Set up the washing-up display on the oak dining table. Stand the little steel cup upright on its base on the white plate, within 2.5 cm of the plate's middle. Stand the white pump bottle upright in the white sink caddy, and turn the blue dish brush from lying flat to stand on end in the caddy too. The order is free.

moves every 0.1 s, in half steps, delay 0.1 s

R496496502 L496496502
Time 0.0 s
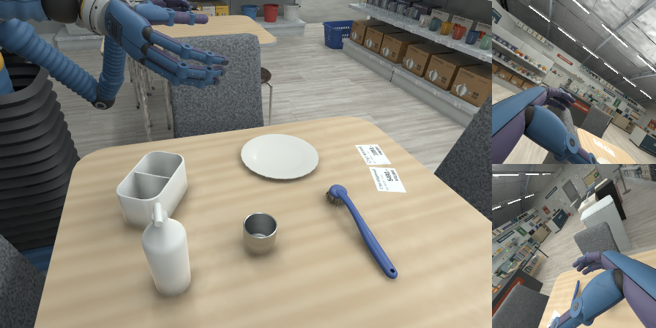C536 R487535380593523530524524406116t515473639i523611642m506611642r489611637e332502321 L440559540563510423423523440116t515527639i523389642m506389642r489389637e333664602

R499506498497504504500t500503501i500496500m500496500r500496500
R501522493495510507500t500506502i500493500m500493500r500493500
R505542488490516512500t500509502i500490500m500490500r500490500 L498498501
R507560483487520518500t500509501i500495500m500490500r500495500
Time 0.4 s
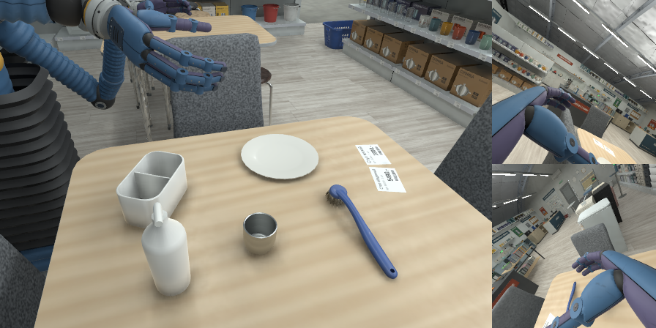C536 R488539379593527525519522404113t515478640i523605642m506606642r490606637e334501322 L440559540563510423423523440116t515527639i523389642m506389642r489389637e333664602

R508574480487524523500i500495500m500495500r500495500e559466537
R508582480486526525500t500502501i500499500m500499500r500496500
R508586480488526524500t500508502i500493500m500498500r500496500
R508592480488524524500t500501500i500497500m500498500
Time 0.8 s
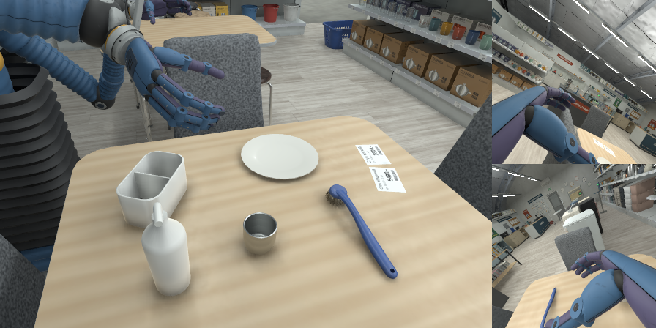C536 R490556373590544506499514401100t515485642i523600642m506599642r490599637e344495329 L440559540563510423423523440116t515527639i523389642m506389642r489389637e333664602

R509596482490522525500
R511598481494522523500i500501500
R511596483496520522500
R514598484496518522500
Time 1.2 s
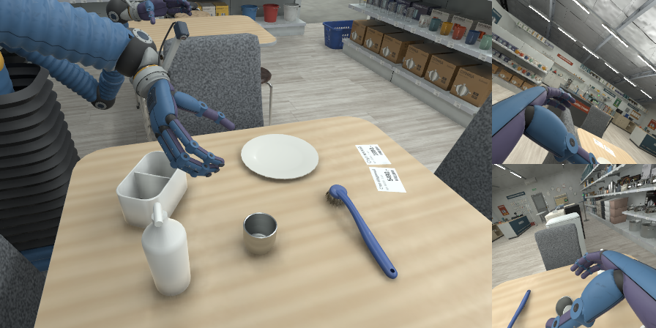C536 R492578368581558489481507402095t515486641i523596642m506597642r490598637e360493337 L440559540563510423423523440116t515527639i523389642m506389642r489389637e334664602

R518592486498518521500
R519586488499516521500
R517568489500514518500
R516550492500512513500
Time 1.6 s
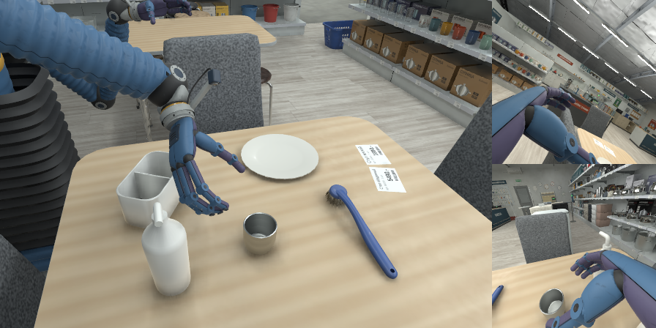C536 R495599364569569479469502405096t515486641i523597642m506597642r490598637e376497345 L440559540563510423423523440116t515527639i523389642m506389642r489389637e333664602

R512530496500508509500
hold
hold
hold
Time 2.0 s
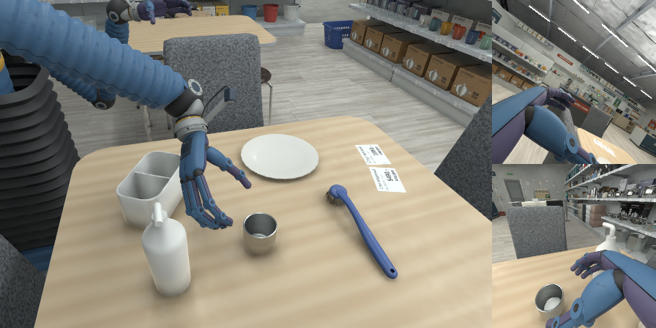C536 R497605363564573476464500407096t515486641i523597642m506597642r490598637e383499350 L440559540563510423423523440116t515527639i523389642m506389642r489389637e333664602

R497496499
hold
R498496501
R496492502
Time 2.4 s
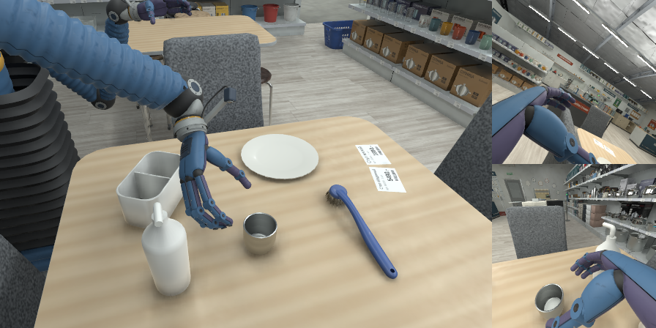C536 R497605363564573476464500407096t515486641i523597642m506597642r490598637e383499349 L440559540563510423423523440116t515527639i523389642m506389642r489389637e333664602

R496490500
hold
hold
hold
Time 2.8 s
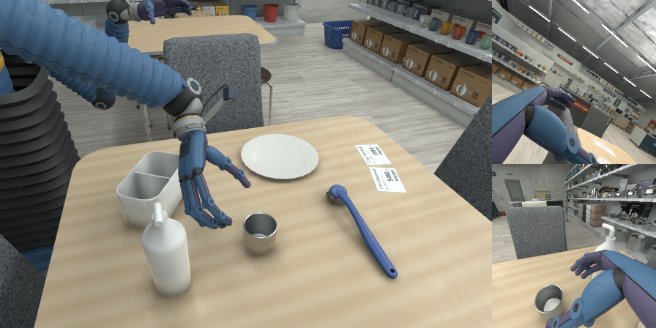C536 R497605363564573476464500407096t515486641i523597642m506597642r490598637e383499349 L440559540563510423423523440116t515527639i523389642m506389642r489389637e333664602

R513512498t500502502i500497500m500497500r500497500
R526530493t500503502i500496500m500496500r500496500
R539548489t500505503i500498500m500499500
R545552486500498500500t500513502i500493500m500496500
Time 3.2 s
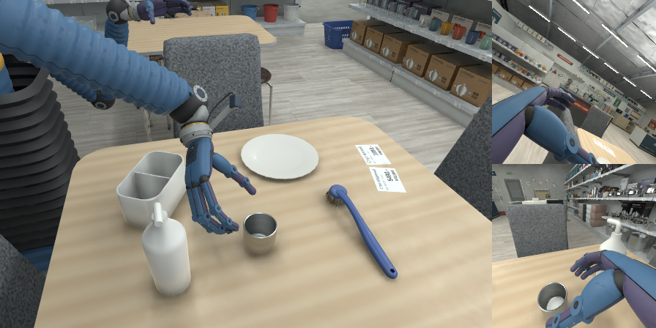C536 R501609362564573476464500407091t515488643i523594642m506594642r490595637e386501351 L440559540563510423423523440116t515527639i523389642m506389642r489389637e333664602

R540546486t500500499i500499500m500499500
R530534489t500501501i500498500
R521520493t500495497i500503500
R513514495
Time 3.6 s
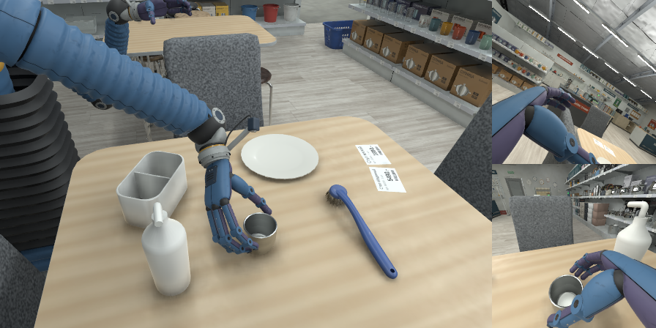C536 R509619359564573476465500406085t515491644i523591642m506593642r490594637e394507355 L440559540563510423423523440116t515527639i523389642m506389642r489389637e334664602

R507506496t500500497
Rt500501499
hold
hold
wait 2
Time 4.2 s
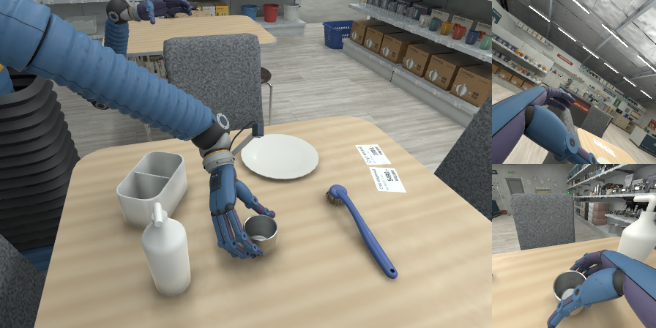C536 R511621358564573476465500406088t515490641i523593642m506593642r490594637e396509356 L440559540563510423423523440116t515527639i523389642m506389642r489389637e333664602

R496494502
hold
hold
R498494501
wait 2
Rt500504500i500497500m500497500r500496500
Rt500507501i500493500m500493500r500493500
Rt500499500i500490500m500490500r500490500
Rt500497500i500489500m500489500r500490500
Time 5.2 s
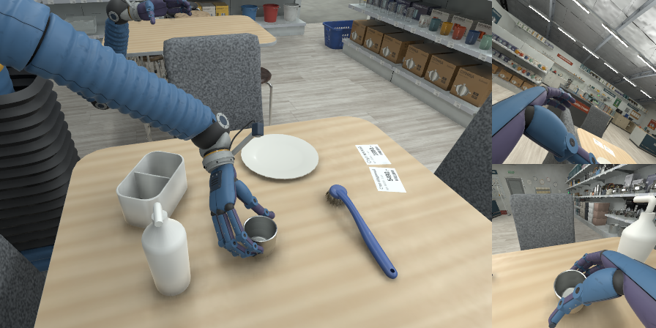C536 R511621358564573476465500406079t515494642i523588642m506588642r490589637e396509356 L440559540563510423423523440116t515527639i523389642m506389642r489389637e333664602

Ri500489500m500501500r500489500
Rt500504501i500499500m500501500r500496500
Rt500514503i500499499m500499499r500499500
Rt500522505i499495499m500494499
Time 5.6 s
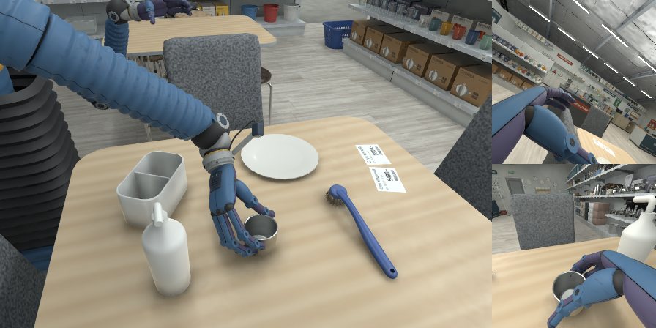C536 R511621358564573476465500406077t515491641i523580642m506585642r490579637e396509356 L440559540563510423423523440116t515527639i523389642m506389642r489389637e333664602

R498482501t500521504i499489498m500494499r500496499
R498460501500502500500t500517503i499487498m500492499
R499438512499494498500r500494499
R503422532499480498500
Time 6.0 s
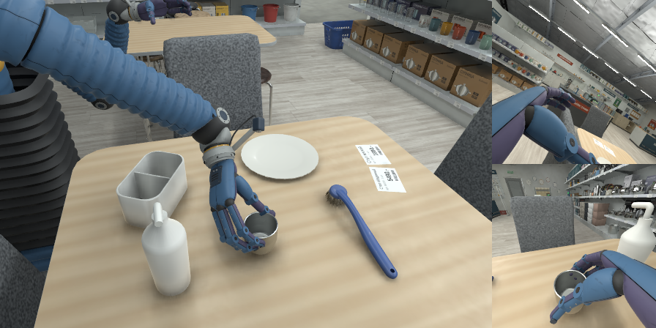C536 R511617358564573476465500406070t515498643i523582642m506584642r489580637e395507356 L440559540563510423423523440116t515527639i523389642m506389642r489389637e333664602

R508426554498468501500m500492498
R513440579498466501500
R518458592498466501500
R520470600500468500500
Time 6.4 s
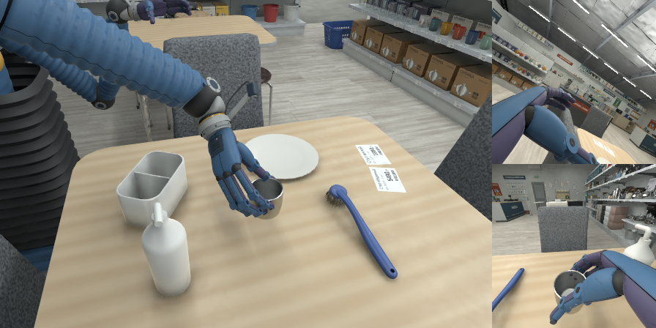C536 R514604372567573489486499401071t515497643i523582642m506584642r489579637e390500355 L439559540563510423424523440116t515527639i523389642m506389642r489389637e333664602

R520478600500468500500
R520484600500470500500
R521488602500470500500 L496496502
R521492602499472498500
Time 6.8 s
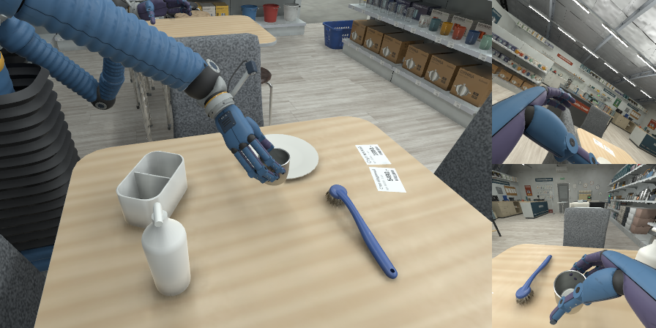C536 R519601393568574504508498400071t515497643i523582642m506584642r489579637e392496361 L440559540563510423423523440116t515527639i523389642m506389642r489389637e334664602

R519498603499470498500e532526518
R521502602500470500500e531542504
R521506597502470499500e532534515
R522510599501468497500e535524529
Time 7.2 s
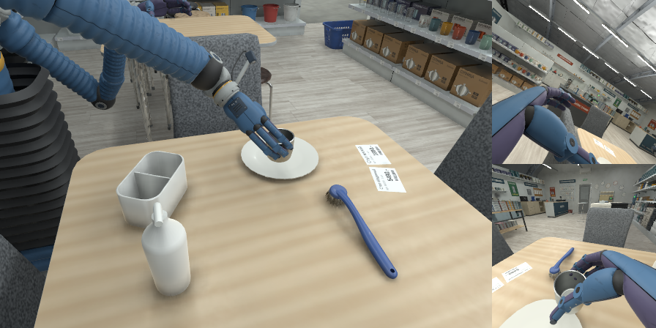C536 R524601415565574518528498404071t515497643i523582642m506584642r489579637e398499365 L440559540563510423423523440116t515527639i523389642m506389642r489389637e334664602

R519516594499466498500e536546513
R516522579500468500500e530550502
R512526554502472499500t500514503e524540503
R508522532501476497500e518528504
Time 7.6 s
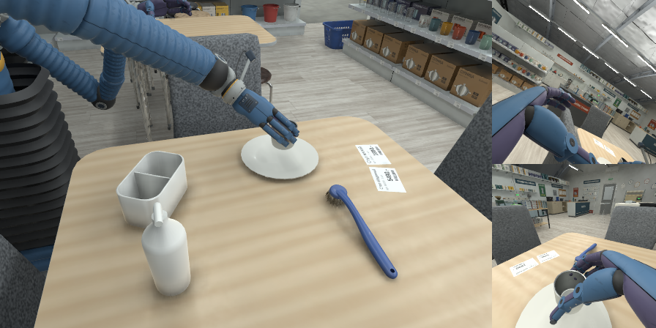C536 R528606434560574532549498413071t515497643i523582642m506584642r489579637e404505368 L440559540563510423423523440116t515527639i523389642m506389642r489389637e334664602

R501516515499484498500e511522499
Re507514501
hold
hold
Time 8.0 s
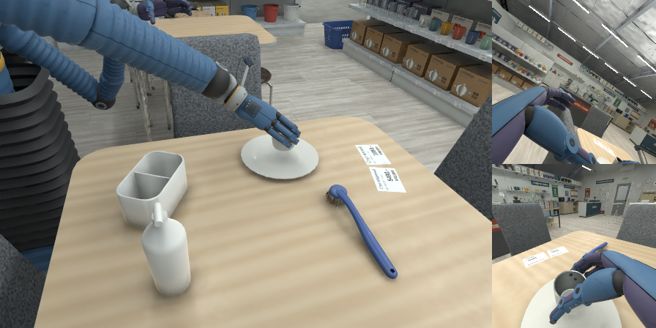C536 R529610437557573537557497418070t515498644i523581642m506583642r489579637e405509368 L440559540563510423423523440116t515527639i523389642m506389642r489389637e334664602

hold
R496514502496500502500
R494530505493498504500
R494534505494498501500
R495524503
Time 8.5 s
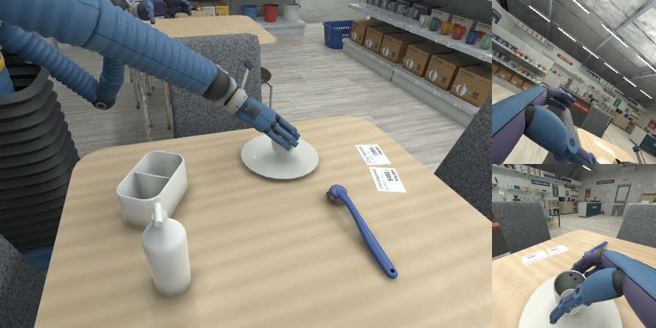C536 R528614438556575536558496418070t515498644i523581642m506583642r489579637e407509370 L440559540563510423423523440116t515527639i523389642m506389642r489389637e334664602

R496518500
R496510502t500512502r501496500
R496504502498500501500
hold
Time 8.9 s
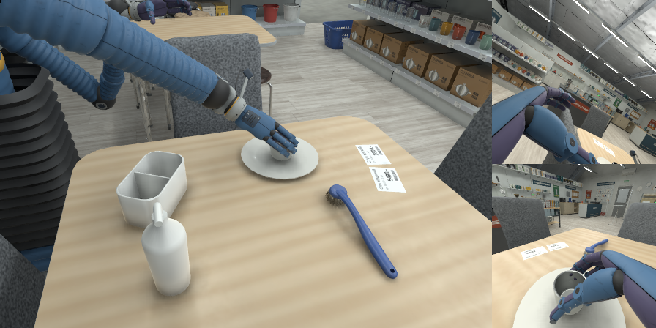C536 R528619438556575535558495419070t515498644i523581642m506583642r489579637e408512371 L440559540563510423423523440116t515527639i523389642m506389642r489389637e334664602

Rm500494499r500498500
Rr500500501
hold
Rt500506501i499494499m500497499r501500500
Rt500499500i499500500m500500499r500499499
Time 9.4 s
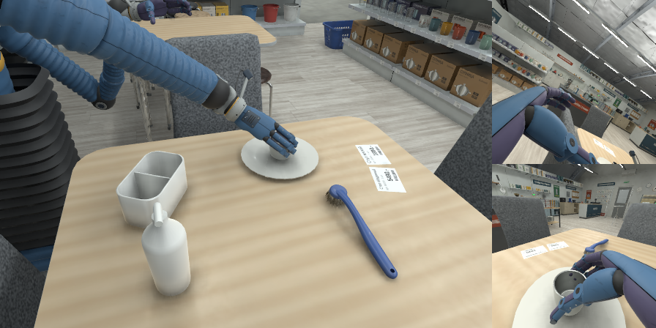C536 R528619438556576534558494419069t514498644i523581642m506582642r490578638e409512371 L440559540563510423423523440116t515527639i523389642m506389642r489389637e334664602

Rt500499502i500501500m500501500r500500499
Rt500500502
Rt500502500i500501500m500501500r500501500
Rt500496497i500503500m500503500r500503500
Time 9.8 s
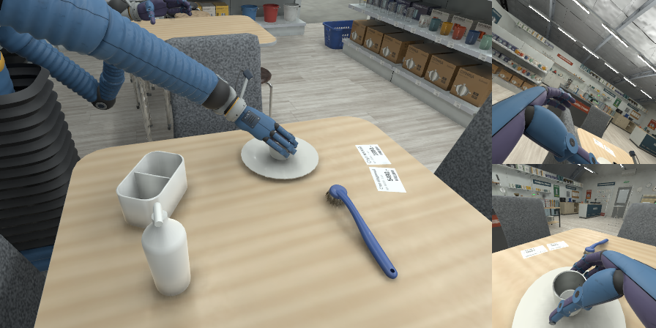C536 R528619438556576534558494419071t514497646i523582642m506583642r490578637e409512371 L440559540563510423423523440116t515527639i523389642m506389642r489389637e334664602

Rt500491497i500509500m500509500r500510500
Rt501486497i500513500m500512500r500514500
R498496501t501489498m500509500r500515500
Rt501494499
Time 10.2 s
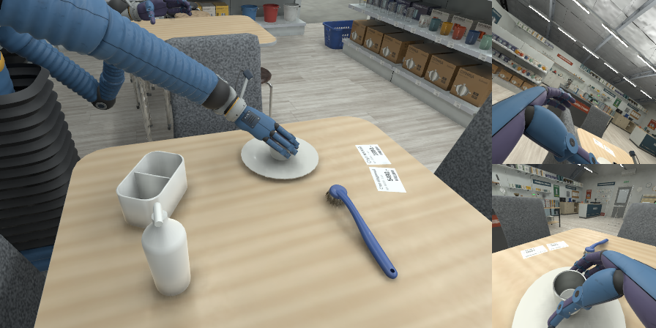C536 R528619438556576534558494419088t514488642i523591642m506592642r490587638e409512371 L440559540563510423423523440116t515527639i523389642m506389642r489389637e334664602

hold
hold
R492484497t500502499
R479468490500502500500t500503499
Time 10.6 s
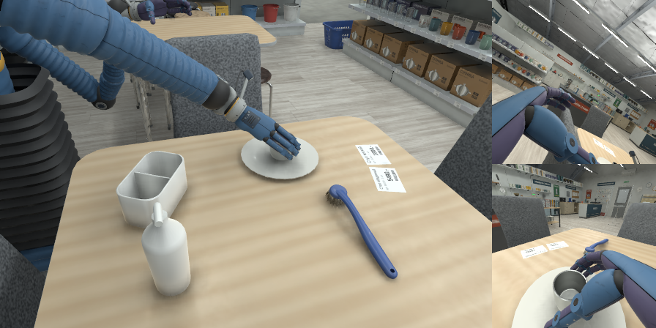C536 R528619438556576534558494419098t515483642i523596642m506596642r490597637e409512371 L440559540563510423423523440116t515527639i523389642m506389642r489389637e334664602

R467444483500504500500
R459424478500506500500t500502500
R467408483502514499500
R484398495502524499500
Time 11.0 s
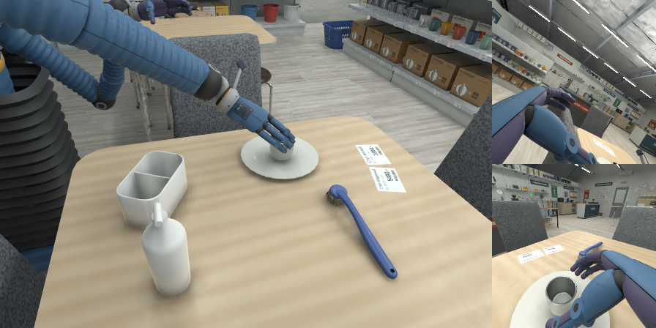C536 R522610434557575533556494417094t515486641i523596642m506596642r490597637e402506366 L440559540563510423423523440116t515527639i523389642m506389642r489389637e334664602

R496392502500532500500
R500388500500534500500e495468521
R494392492502536499500e495488503
R486402478502538499500e494486505
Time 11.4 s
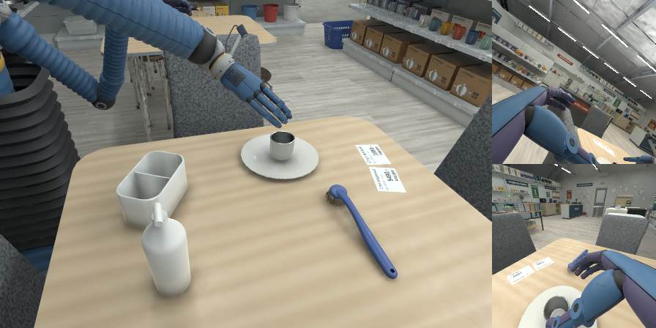C536 R521588433563575522538495408094t515487641i523596642m506596642r490597637e398496368 L440559540563510423423523440116t515527639i523389642m506389642r489389637e334664602

R478412471502538499500e492474515
R472422467500538500500e489470514
R464432460500538500500
R456444450500538500500
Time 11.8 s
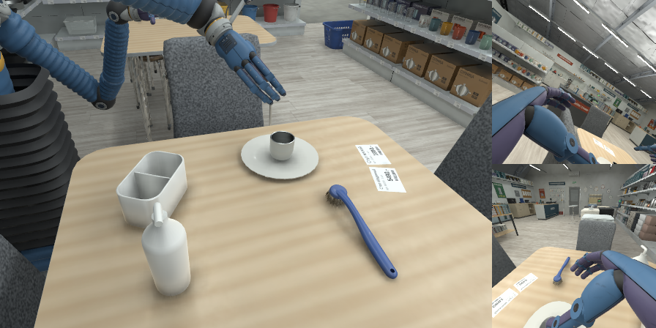C536 R517571426567574506512497401094t515487641i523596642m506596642r490597637e394492367 L440559540563510423423523440116t515527639i523389642m506389642r489389637e334664602

R450458442501538497500
R445470436501538497500
R439482430499538498500e482500478
R435490426499538498500e480502474
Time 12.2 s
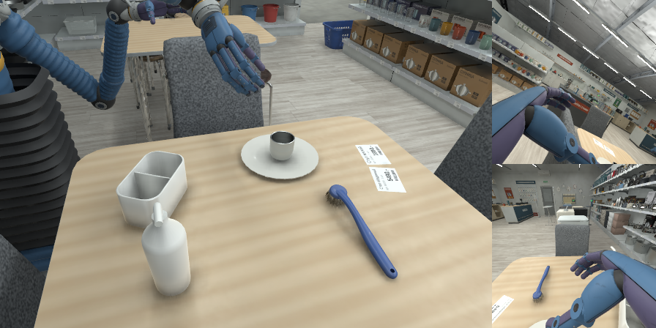C536 R507562413567573489486498401094t515487641i523596642m506596642r490597637e389487365 L440559540563510423423523440116t515527639i523389642m506389642r489389637e334664602

R433502422500538500500e476496479
R433510422500536500500
R432518425499534498500
R433526427499530498500e478508471
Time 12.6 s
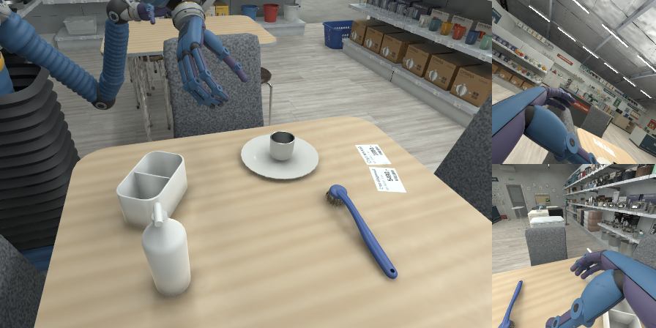C536 R494563396563573472461499408094t515487641i523596642m506596642r490597637e382487358 L440559540563510423423523440116t515527639i523389642m506389642r489389637e334664602

R435530426500530500500e476488488
R435534426500530500500e478480496
R437538429499528498500e481492489
R437544431497526499500e483488498
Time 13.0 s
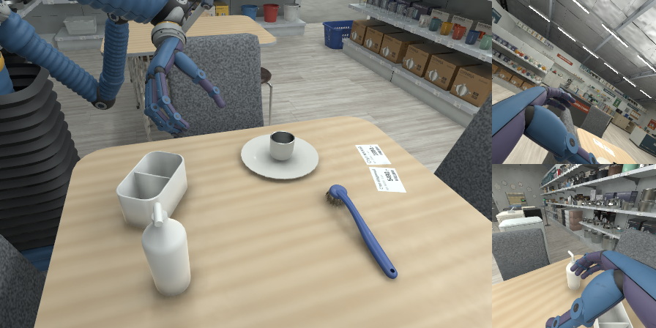C536 R480569380556572460442500418094t515487641i523596642m506596642r490597637e375486353 L440559540563510423423523440116t515527639i523389642m506389642r489389637e333664602

R439550430500526500500e487498493
R440550432500526500500e490510485
R446550434500526500500e499500498
R451552440498524501500e507500505
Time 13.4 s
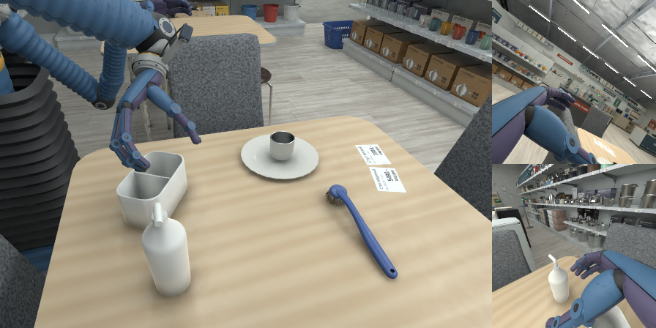C536 R467580365549572450429500430094t515487641i523596642m506596642r490597637e370485349 L440559540563510423423523440116t515527639i523389642m506389642r489389637e334664602

R465542453499522498500e511510499
R475536464500520500500e514524493
R485522476500514500500
R493508490
